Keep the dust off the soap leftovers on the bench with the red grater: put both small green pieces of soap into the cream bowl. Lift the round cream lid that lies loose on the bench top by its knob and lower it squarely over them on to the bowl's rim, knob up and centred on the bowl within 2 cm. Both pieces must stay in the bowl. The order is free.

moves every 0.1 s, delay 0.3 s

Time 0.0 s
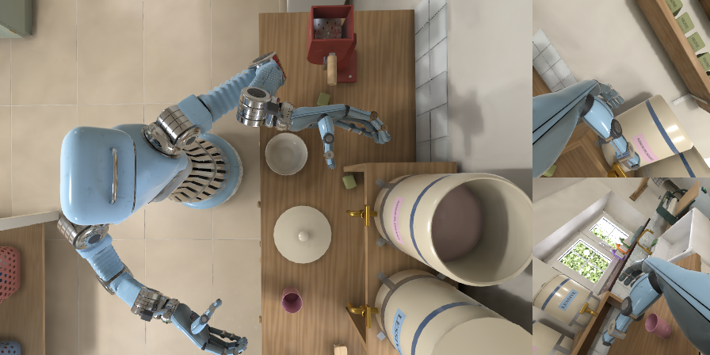C589 R475695152586492551551501414108t516523626i525655627m507655627r489656622l472656603e364753164 L550657269545495411411487456108t516477626i525345627m507345627r489344622l472344603e499717333

hold
R499496500e505502505 L499497501e504502492
R499489501e513502513 L499489501e510503479
R499481501e518497517 L499481501e512498470
R500476501e519491517 L499476501e512492467
R500474500e518487515 L499475500e511488466
R500476499e515486514 L500477499e509488466
R500482500e511487516 L501482498e505492466
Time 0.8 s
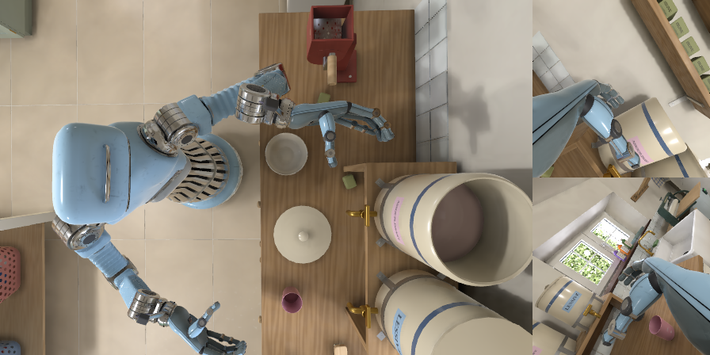C589 R475688153586492551551500414108t516523626i525655627m507655627r489656622l472656603e369753168 L549651269545494411411487456108t516477626i525345627m507345627r489344622l472344603e503717325

R500490500e508493516 L501489498e503498466
R501498499e507500511 L500497499e502502473
Re504503505 Le502503486
hold
R499498501 L500498501
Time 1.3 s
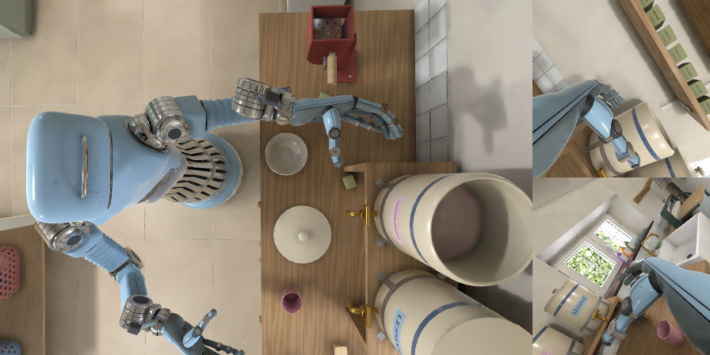C589 R475679153586492551551501414108t516523626i525655627m507655627r489656622l472656603e376746176 L549641269545495411411487456108t516477626i525345627m507345627r489344622l472344603e507712307

hold
hold
Lr500508502l500501501
Lr499536503l502522513
Li501500500r500573484l506564512
Lr501579460l508588481
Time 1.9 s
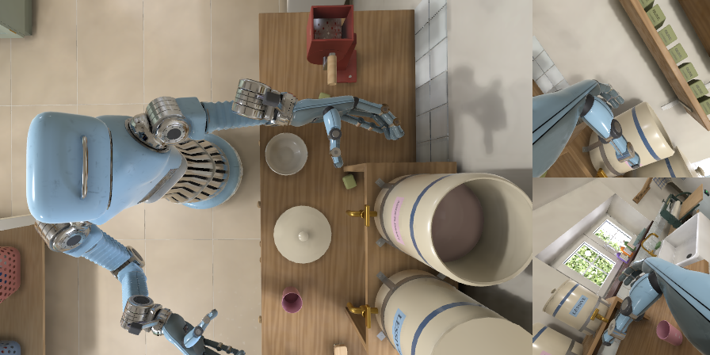C589 R475679152586492551551501414108t516523626i525655627m507655627r489656622l472656603e377747177 L550641269545495411411487456108t516477626i525345627m507345627r489344622l472344603e507713303

Lr501553449l505568451
Lr501520469l502530450
Lr501504486l501505475
Lr501501495l501501492
Lr501501497l501500497
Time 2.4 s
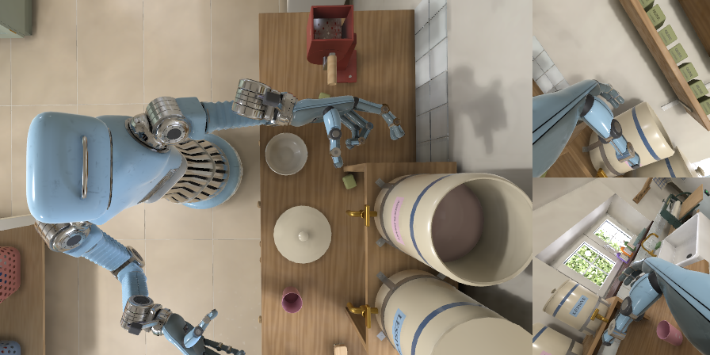C589 R475679152586492551551501414108t516523626i525655627m507655627r489656622l472656603e377747177 L550641269545495411411487456108t516478627i526345627m507345627r489432587l479434592e507712303

L500505503502499502500t500493501i500511500m500511500r500501497l501500497e499500508
L501517510506497506500t500491502i500512500m500512500e494499527
L503527514509496509500t500489500i500512500m500512500r500500499e489498541
L505531512510497511500t500490500i500511500m500511500e487494543
L507535507512497513500t500489500i500505500m500505500e487490540
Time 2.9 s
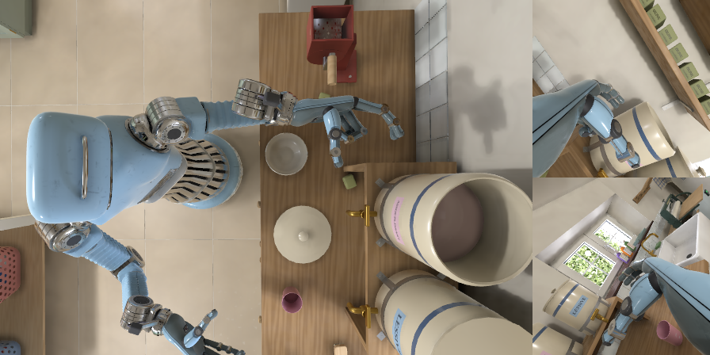C589 R475679152586492551551501414108t516523626i525655627m507655627r489656622l472656603e377747177 L550642269546496411412486455108t516476627i526347628m507347627r491437573l479439564e507712305

L507537503514497512500t500492500i500505500m500505500e485486541
L507539501515497511500t500502500i500501500m500501500r500500499l501500499e483483542
L509543499515497509500t500504498i500502500m500502500l501500500e481479540
L509545498516498507500l501500500e483482532
L508547498516498505500t500497500i500505501m500505500r500500497l501500498e488491519
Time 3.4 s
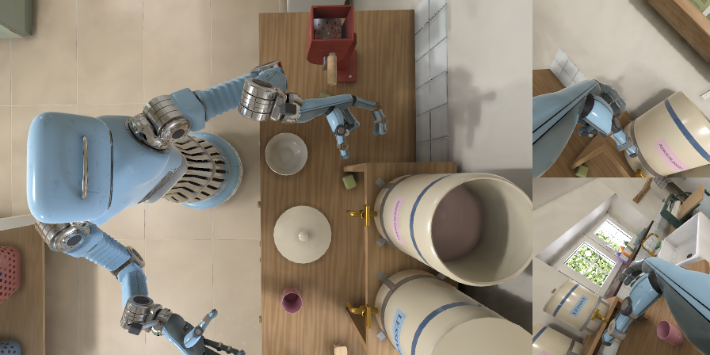C589 R475679152586492551551501414108t516523626i525655627m507655627r489656622l472656603e378747177 L553662274550524416419479446082t516461629i526363627m506363627r491437572l479439563e499709327

L507548499515497504500t500493500i500501500m500501500r499500500l501500500e492499510
L506548501515496502500t500498500i500503500m500503500r499500500l500500499e493504508
L503548505514496501500t500503499i500498499m500498500r500500502l500500501e492505507
L500549508512495500500t500500499i500499500m500499500e491506507
L497548512510493499500t500494500i500502500m500502500r500500498l501500498e491508505
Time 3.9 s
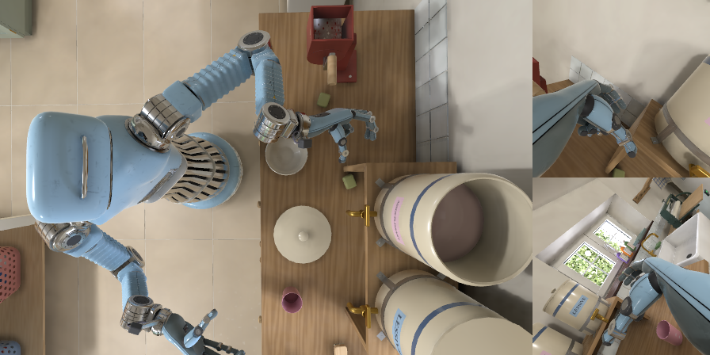C589 R475679152586492551551501414108t516523626i525655627m507655627r489656622l472656603e377747177 L558688274549553430424486436078t516461628i526367628m506367627r491437570l480439562e491702341

L494546517508491499500t500495500i500499500m500499500r500499500l501500500
L492544521507489500500t500498500
L489543524506488500500
L487540527504487500500
L485537530503486500500
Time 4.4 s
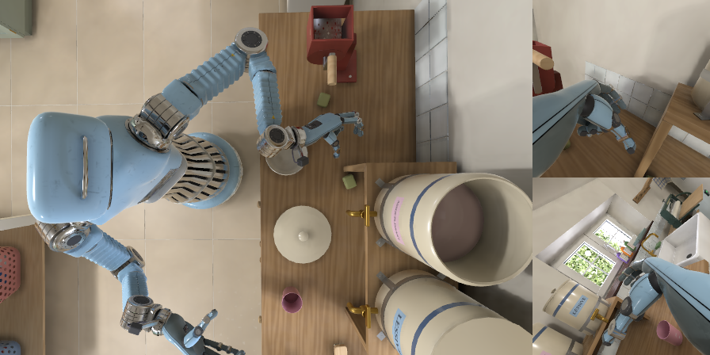C589 R475679152586492551551501414108t516523626i525655627m507655627r489656622l472656603e378747177 L558715281556566450433501426073t516457628i526367627m506367627r491437570l479439561e486707344

L483535532502486500500
L481533534501486500500e473525504
L480530535500486500500e463535501
L479527536500487501500e455537499
L479524536500488501500e452532498
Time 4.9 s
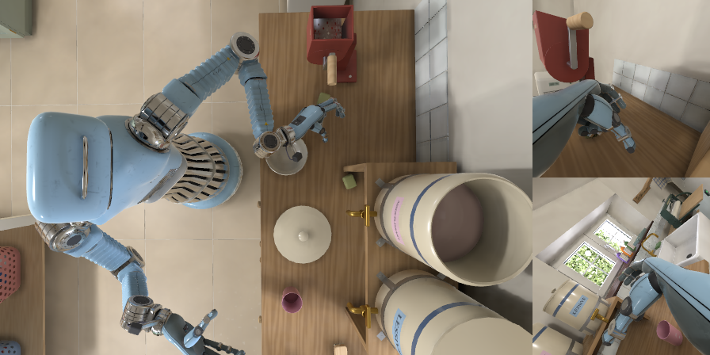C589 R475679152586492551551501414108t516523626i525655627m507655627r489656622l472656603e378747177 L550737297567568470453508412075t516457628i526365627m506365627r491437572l479439562e477717346

L479520534500490501500e454525498
L481515530501493500500e458518498
L485510524501495500500e465512499
L489506517e476506499
L494503508e488503500
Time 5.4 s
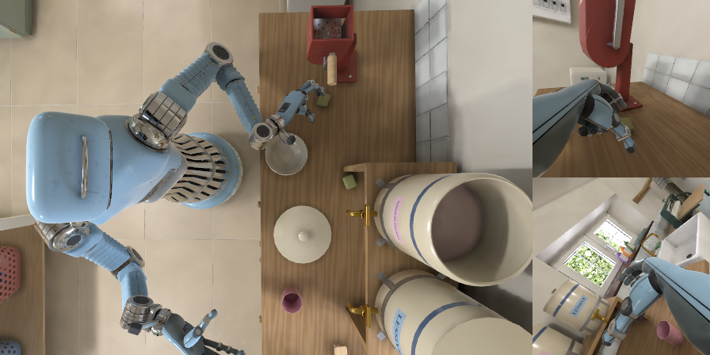C589 R475679152586492551551501414108t516523626i525655627m507655627r489656622l472656603e377747177 L539752317571569485473507404075t516457628i526365627m506365627r491437572l479439562e454734346

Le497501499
hold
hold
L510506500500500503500t500499500i500501500m500501500
L520511500501500506500t500494501i500504501m500504500r499500498l501500498
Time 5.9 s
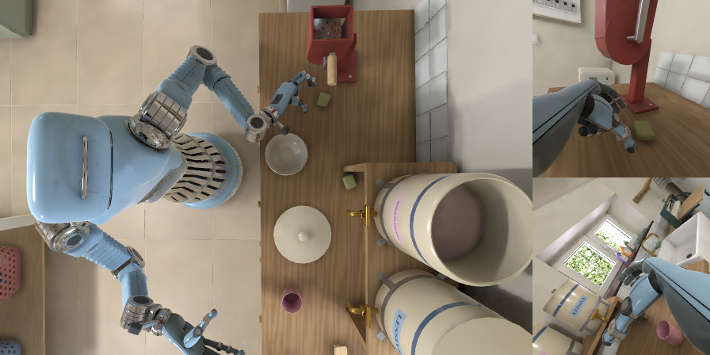C589 R475679152586492551551501414108t516523626i525655627m507655627r489656622l472656603e378747177 L534755325571570489477508403075t516457628i526365627m506365627r491437572l479439562e442737346

L522512499501500506500t500498500i500502500m500502500r499500500l501500500
L519511499501500504500t500493500i500505500m500505500r500500497l501500498
L516510499500500503500t500499500i500501500m500502500r500500501l501500501
L514509500500500502500t500494500i500504500m500505500r500500497l501500498
L513507500t500502500i500499500m500499500r500500502l500500502
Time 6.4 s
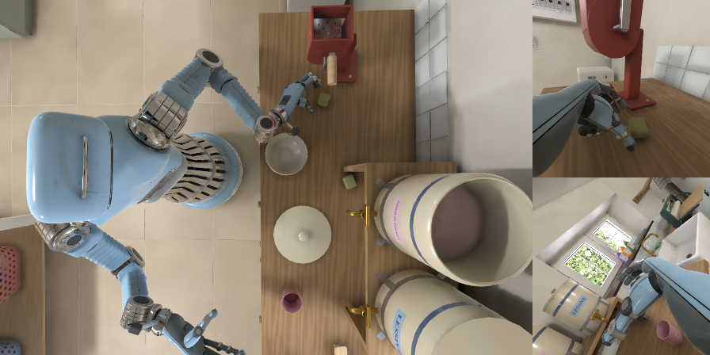C589 R475679152586492551551501414108t516523626i525655627m507655627r489656622l472656603e377747177 L541759325566574490477507403069t516453628i526368628m506368627r490437571l480439561e448738343

L510505500500501501500e508498499
L505502500
hold
Ll501500500
hold
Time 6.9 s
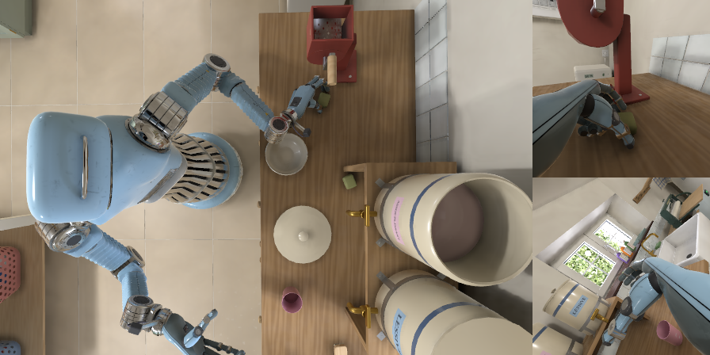C589 R475679152586492551551501414108t516523626i525655627m507655627r489656622l472656603e377747177 L548764325564577490477507403065t516451628i526370628m506370627r491437571l479439562e454739341

Lt500494500i500506500m500506500
Lt500488500i500512500m500512500
Lt500488499i500512500m500512500
Lt500499500i500501500m500501500
Lt500497500i499501500m500502500r499500497l501500498
Lt500491500i499505499m500506499r500501496l501500496
